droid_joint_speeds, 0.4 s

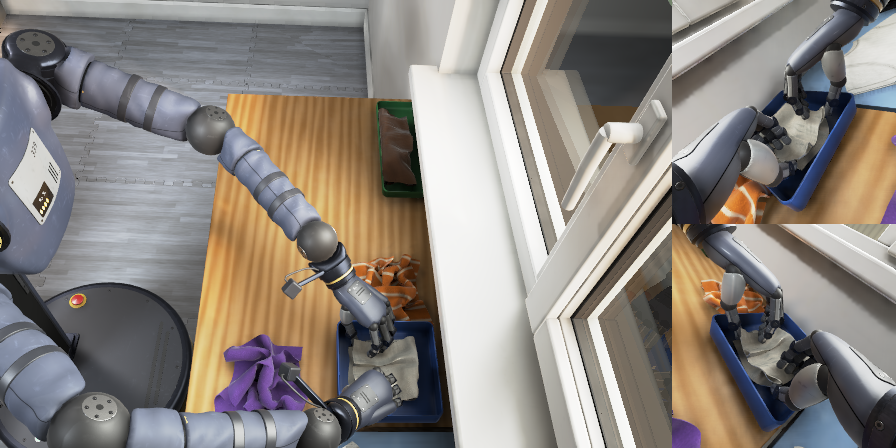R joints 94 43 -126 62 -9 28 113, 688 -265 795, 9 28 -96, 79 56 24, 22, tips 15 28 124, 21 66 125, 4 65 125, -12 66 122, -28 68 109. L joints 72 -5 -83 45 63 -32 23, 686 -175 796, 10 -29 -95, -80 55 -25, 23, tips 15 -28 124, 21 -65 125, 4 -66 125, -13 -66 121, -27 -68 109. Torso joints 591. Base. Camera 577 -668 1846, 4 59 -80, 100 0 5

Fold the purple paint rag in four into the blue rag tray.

[0.08, 0.04, -0.04, 0.02, -0.02, 0.04, 0.04, 0.68, 0.000, -0.005, 0.000, 0.000, 0.008, 0.000, 0.000, 0.008, 0.000, 0.000, 0.008, 0.000, 0.000, 0.008, 0.000, 0.03, 0.09, 0.01, 0.16, -0.04, -0.07, 0.08, 0.68, 0.002, 0.006, 0.000, 0.000, -0.007, 0.000, 0.000, -0.008, 0.000, 0.000, -0.008, 0.000, 0.000, -0.008, 0.000, 0.000, 0.000, 0.000, 0.000]
